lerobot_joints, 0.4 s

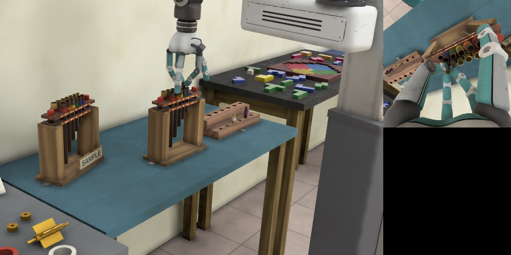R joints -7 47 112 1 21 -15, 525 62 833, 0 0 -100, 93 37 0, 7, tips 0 -10 146, 89 -29 146, 8 10 146, -7 10 146, -89 -29 146. Torso joints 770. Base. Camera -609 1001 1223, 71 -61 -34, -64 -77 5
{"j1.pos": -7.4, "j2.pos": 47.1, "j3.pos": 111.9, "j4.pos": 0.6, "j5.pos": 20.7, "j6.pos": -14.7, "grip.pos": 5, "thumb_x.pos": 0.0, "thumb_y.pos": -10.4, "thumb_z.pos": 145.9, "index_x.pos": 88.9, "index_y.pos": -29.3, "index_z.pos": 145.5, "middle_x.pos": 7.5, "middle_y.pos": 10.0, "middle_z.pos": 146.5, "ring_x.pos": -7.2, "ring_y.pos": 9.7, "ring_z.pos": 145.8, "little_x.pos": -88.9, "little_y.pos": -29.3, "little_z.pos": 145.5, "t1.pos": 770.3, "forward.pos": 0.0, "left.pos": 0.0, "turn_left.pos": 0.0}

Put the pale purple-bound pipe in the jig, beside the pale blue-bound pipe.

{"j1.pos": -7.5, "j2.pos": 47.2, "j3.pos": 112.0, "j4.pos": 0.5, "j5.pos": 20.5, "j6.pos": -14.7, "grip.pos": 7, "thumb_x.pos": 0.0, "thumb_y.pos": -12.4, "thumb_z.pos": 145.2, "index_x.pos": 88.8, "index_y.pos": -29.4, "index_z.pos": 145.6, "middle_x.pos": 8.8, "middle_y.pos": 11.6, "middle_z.pos": 146.1, "ring_x.pos": -8.7, "ring_y.pos": 11.5, "ring_z.pos": 145.1, "little_x.pos": -88.8, "little_y.pos": -29.4, "little_z.pos": 145.6, "t1.pos": 770.3, "forward.pos": 0.0, "left.pos": 0.0, "turn_left.pos": 0.0}
